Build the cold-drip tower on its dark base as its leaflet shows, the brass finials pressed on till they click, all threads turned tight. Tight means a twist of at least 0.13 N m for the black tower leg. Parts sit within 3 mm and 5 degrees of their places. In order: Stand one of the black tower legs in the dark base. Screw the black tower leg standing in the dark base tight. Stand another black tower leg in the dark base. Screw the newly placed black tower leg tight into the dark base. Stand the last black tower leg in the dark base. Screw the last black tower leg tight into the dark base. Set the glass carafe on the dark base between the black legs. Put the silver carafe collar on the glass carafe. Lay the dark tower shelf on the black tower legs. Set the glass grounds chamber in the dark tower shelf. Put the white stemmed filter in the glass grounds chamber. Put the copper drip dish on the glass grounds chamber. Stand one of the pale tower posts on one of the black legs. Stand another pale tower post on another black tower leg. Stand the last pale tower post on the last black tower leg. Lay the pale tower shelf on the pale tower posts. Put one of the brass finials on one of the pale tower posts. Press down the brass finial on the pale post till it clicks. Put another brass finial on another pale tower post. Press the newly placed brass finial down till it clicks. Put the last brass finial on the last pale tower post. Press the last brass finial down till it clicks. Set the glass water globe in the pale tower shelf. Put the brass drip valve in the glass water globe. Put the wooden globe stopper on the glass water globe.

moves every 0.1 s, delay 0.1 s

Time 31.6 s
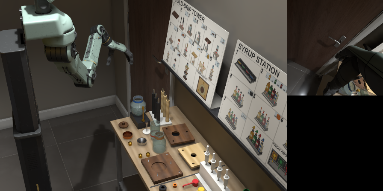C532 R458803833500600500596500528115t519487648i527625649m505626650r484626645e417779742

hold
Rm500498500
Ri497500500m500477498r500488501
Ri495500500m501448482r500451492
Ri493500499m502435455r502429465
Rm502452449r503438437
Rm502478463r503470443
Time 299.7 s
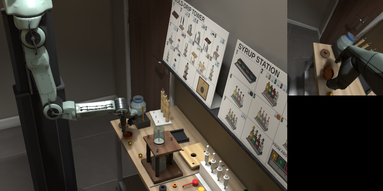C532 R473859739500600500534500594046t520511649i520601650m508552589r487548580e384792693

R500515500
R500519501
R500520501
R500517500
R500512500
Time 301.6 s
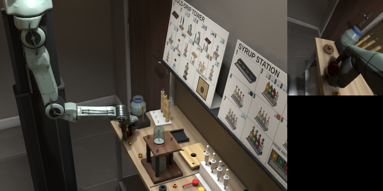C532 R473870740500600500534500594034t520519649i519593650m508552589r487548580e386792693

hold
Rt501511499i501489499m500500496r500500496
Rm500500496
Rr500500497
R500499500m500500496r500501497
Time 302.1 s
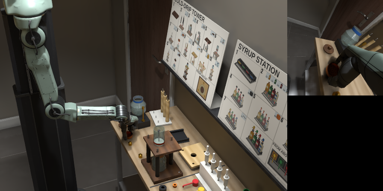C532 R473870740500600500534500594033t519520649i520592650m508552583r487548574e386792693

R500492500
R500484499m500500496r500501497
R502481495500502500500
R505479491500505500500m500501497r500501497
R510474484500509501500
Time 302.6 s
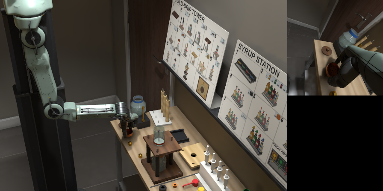C532 R474864739500600500536500593033t520520649i520592650m508552578r487550570e384792693

R515468477500512501500
R517464474500512500500m500501499r499502499
R518462472500511500500
R518460472499510500500
R518460473499509500500
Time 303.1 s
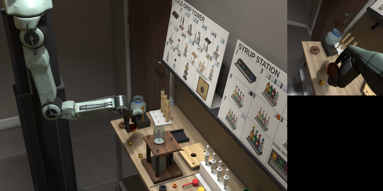C532 R481846726500600501554499584034t520520649i520592650m508554576r486552567e384792692

R517460474499507500500
R517459474500506501500
R518459473500505501500
R518460473499503500500
R518461472499502500500
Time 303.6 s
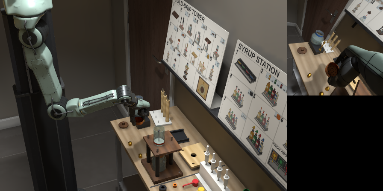C532 R491824712500600501565499576033t520520649i520591650m508554576r486552567e393791690

R518462471500502501500
R519464469500503501500
R521467467499503500500
R522471464499504500500
R522476462500506501500
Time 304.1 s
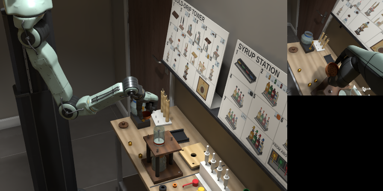C532 R501804695500600500568500573033t520520649i520591650m508554576r486552567e409786684

R523483461500508501500
R523490461499510500500
R519498465499510499500
R515505473499509499500
R509509484499507500500
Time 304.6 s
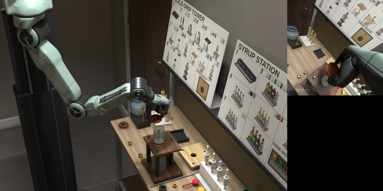C532 R513796674500600500579500561033t520520649i520591650m508554576r486552567e421780675

R504510492500504500500
hold
R500502500
R500500501499500499500
hold
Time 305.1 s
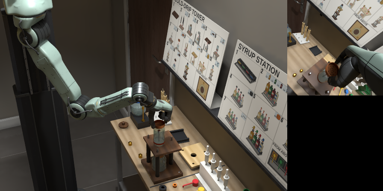C532 R516799669499600500583500556033t520520649i520591650m508554576r486552567e422779674

hold
hold
hold
R500503498
R501506497
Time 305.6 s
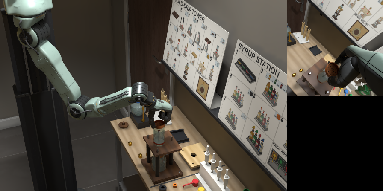C532 R516800669500600500583500556033t520520649i520591650m508554576r486552567e421780674

R500508498
R500508500
R500507500
R500506500
hold
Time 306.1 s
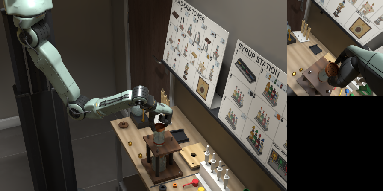C532 R517804668500600500583500556033t520520649i520591650m508554576r486552567e420780675

hold
R500500500
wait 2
Rt500505499i501495499
Rt500501500i500500501
Rt500499500i500501500
hold
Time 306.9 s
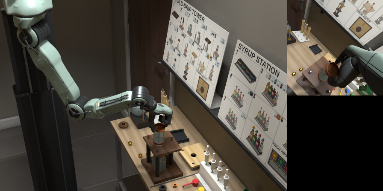C532 R517804668500600500583500556034t520520649i520592650m508554576r486552567e420780675

Rt500499500i500501499
Rt500499500i500501500
Rt500495500i500505500m500500501r500500501
Rt500495500i500505500m500499506r500498505
Rt500496500m500498509r500499506
Rm500498509r500499506
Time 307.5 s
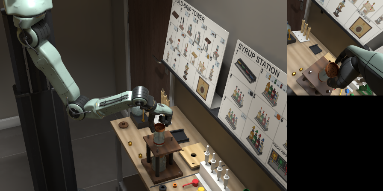C532 R517804668500600500583500556042t519515649i519598650m508553579r486551570e420780675

Rm500500507r501499506
Rm500500505r501498505
Rr501498505
Rm500500502r500499503
hold
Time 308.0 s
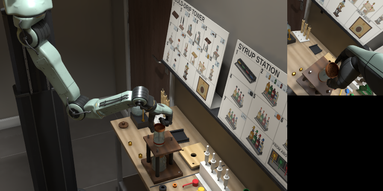C532 R517804668500600500583500556043t520513649i519599650m508552589r487549579e420780675

R500497500
R500491500
R500484500
R500479500
R499481500
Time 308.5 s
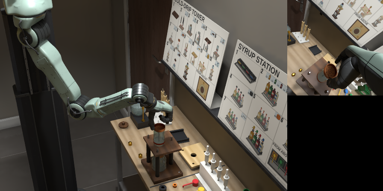C532 R517799668500600500583500556043t520514649i519599650m508552589r487549580e421780674

R500486500
R500492500
R500497500
hold
hold
Ri500501500m500500501
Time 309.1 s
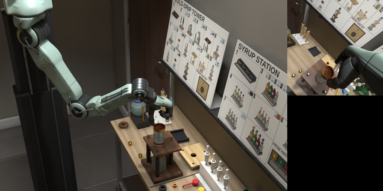C532 R517794668500600500583500556043t520514649i519599650m508552589r487549580e424778673

Rt500494501i502508501m499501514
Rt500485501i506516501m499511537
Rt500480500i509522500m499545555
Rt500480498i507515499m501570545
Ri506510498m502562523
Ri503504499m501531503
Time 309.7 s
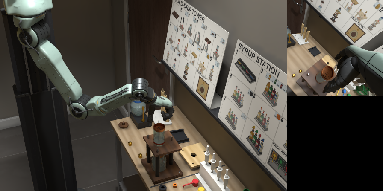C532 R517794668500600500583500556093t519494649i528621650m507590646r487549580e424778673

Rt500498499m501511499
hold
hold
hold
hold
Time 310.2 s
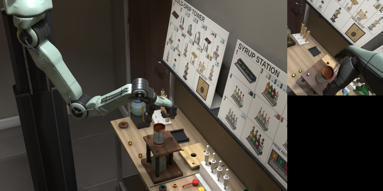C532 R517794668500600500583500556115t519487647i531625649m508625650r487549580e424778673

R500501509t500507501i500498500m500497500
R499502519t500511502i500495501m500494501
R498504531t500513501i500492500m500491500
R498506541501500500500t500512500i500490500m500489500
R497509547t500511500i500490500m500489500
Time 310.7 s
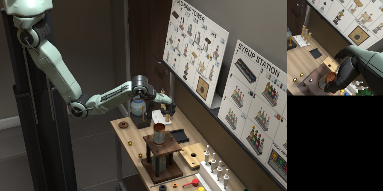C532 R516796679500600500583500556100t520499649i530618650m508618650r487549580e422780677

R497510549t500511500i500490500m500489500
R497511550t500511500i500490500m500489500
R496511550t500511500i500489500m500489500
R496512549501499500500t500511500i500489500m500489500
R498512549t500510500i500489500m500489500
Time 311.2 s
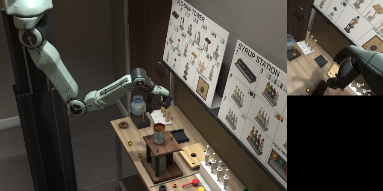C532 R514802706499600500583500556066t520516649i530602650m508601650r487549580e416784688

R498514549t500508500i500489500m500489500
R499514549t500508500i500489500m500488500
R500514549t500498500i500499500m500499500
R502514548t500503499i500498499m500498499r500500499
R504514548t500499500i500498500m500498500r500499500
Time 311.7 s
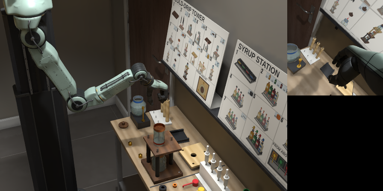C532 R514809734499600501583501556045t520525649i530589650m508588650r487549580e414785697

R507515548t500503500i500496500m500495500r500499500
R510516547t500503500i500497500r500500501
R514515546500500499500t500501500i501500500m500499500
R519514543t500505500i500498500m500498500r500501499
R523513539t500501500m500499500r500500499
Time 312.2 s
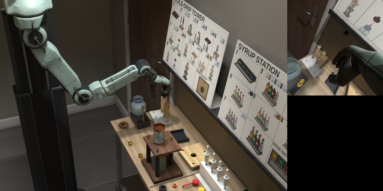C532 R519818760499600500582501557038t520527648i531586650m508584650r487548580e419781707

R525512530t500502500i500499500m500498500
R523509522500501499500t500505499i500497500m500497499r500500498
R518507512t500499500i500499500m500501500r500500501
R512506505t500499500
R505503501
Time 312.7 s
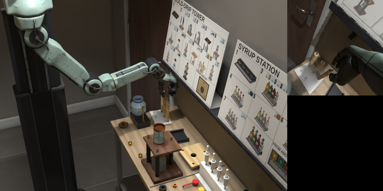C532 R530824773499600499583501556032t520531648i531583650m508582649r487548579e430772717

hold
hold
R501500499
hold
hold
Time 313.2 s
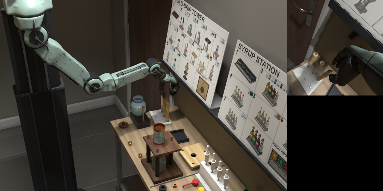C532 R531825773500600500583500556035t520530648i531583650m508583650r487548580e431772717

hold
R500505500
R501512501
R501516501
R500517500
R500518500
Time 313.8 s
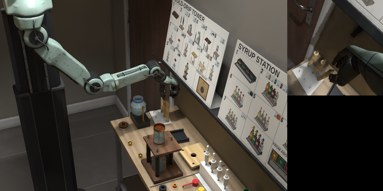C532 R532829774500600500583501556035t520529648i531583650m508583650r487548580e432771717

R500517500
R499514500
R499510500
R499505500
R500501500
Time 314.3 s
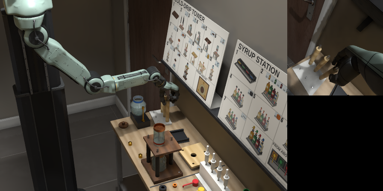C532 R532837774500600500583501556035t520529648i531583650m508583650r487548580e432771717

hold
hold
Rt500502500i500497500m500497500
Rt500504500i500496500m500495500
Ri500496500
Rt500503500i500496500m500495500
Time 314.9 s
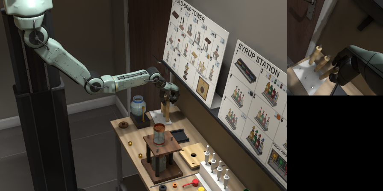C532 R532838774500600500583500556029t520532648i531580650m508580650r487548580e432771717

Rt500503500i500496500m500495500
Ri500496500m500495500
Rt500503500i500496500m500495500
Rt500503500i500496500m500495500
Rt500503500i500496500m500495500
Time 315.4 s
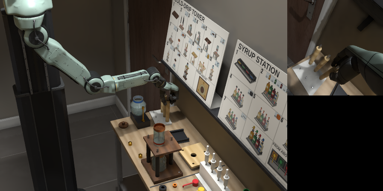C532 R532838774500600500583500556019t520536648i531574650m508573650r487548580e432771717

Rt499503500i500495500m500495500
Rt499499500i500498500m500500499
Rt500505499i500498499m500498499r500500499
Rt501512497i499497499m499496498r500500496
Rt502517495i499495497m499493497
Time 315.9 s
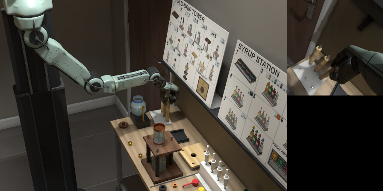C532 R532838774500600500583500556015t519536649i531571650m508570650r487548580e432771717

Rt501512496i499495498m500495497r500500496
Rt501512497i499493498m500494498r500500497
Rr500500497
Rr500500497
Rr500501497
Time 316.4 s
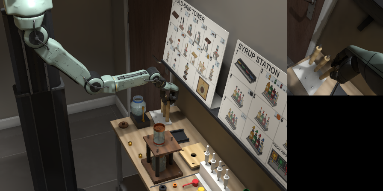C532 R532838774500600500583500556013t520538648i531572650m508569650r487548574e432771717

R500496500
R500488500t501513496i498492497m500494497r500501497
R498482498r500501497
R496480495
R492479488t501515496r500501498
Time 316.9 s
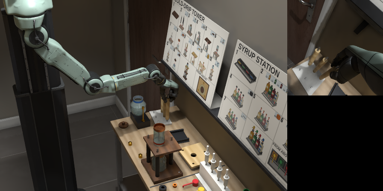C532 R531832773500600500583500556013t520538648i530571650m508568649r487550569e431772717

R486477477r500502499
R482476467
R482474462
R485474459500499501500
R490475457
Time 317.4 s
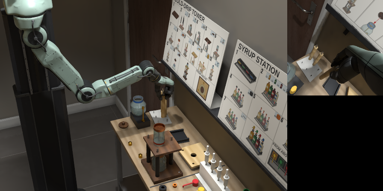C532 R523819758501600500583499556012t520539648i530572650m508569649r487552568e422779709

R495475456
R499474456
R502475455
R504476454
R506478453
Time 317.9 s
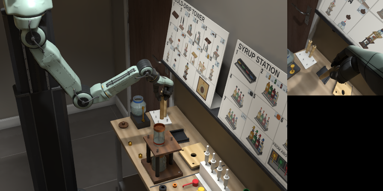C532 R522805733500600501583499556012t520539648i530572650m508569649r487552568e421781700

R508478453
R509479453
R509481453
R509482453
R509483452
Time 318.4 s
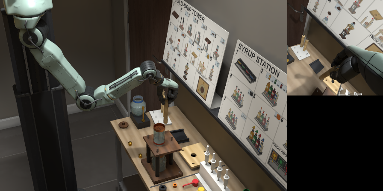C532 R526793707500600500582500557012t520539648i530572650m508569649r487552568e428778690

R509485452
R509487453500501500500
R508491457499501500500
R506495463
R504499473
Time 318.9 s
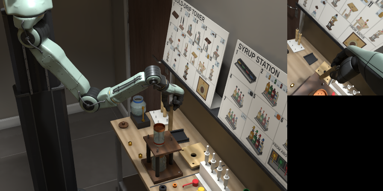C532 R531787682500600500583500556013t520539648i530572650m508569649r487552568e435772678

R502503484
R501504492
hold
hold
hold
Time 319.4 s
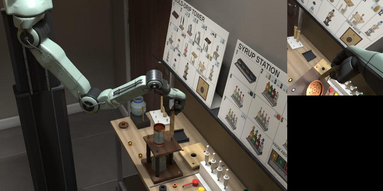C532 R532788676500600500583500556013t520539648i530572650m508569649r487552568e436770674

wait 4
R500501500
R500503499
R500505500
R500506500
R500505500
